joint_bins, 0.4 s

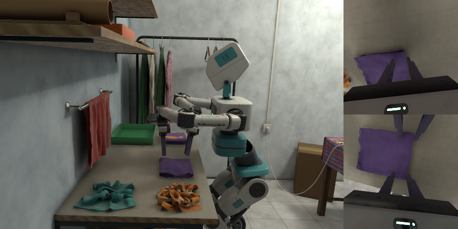R joints 98 0 -93 112 -97 79 110, 310 109 786, 17 17 -97, 7 -98 -16, 42. L joints 96 26 -94 94 -83 95 70, 450 113 785, -8 10 -99, 3 -99 -10, 42. Torso joints 198. Base. Camera 407 1674 1349, 0 -98 -20, -100 -1 3

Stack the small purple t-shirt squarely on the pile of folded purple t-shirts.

122 130 118 130 120 125 130 83 121 117 122 122 120 124 132 84 128 128 128 128
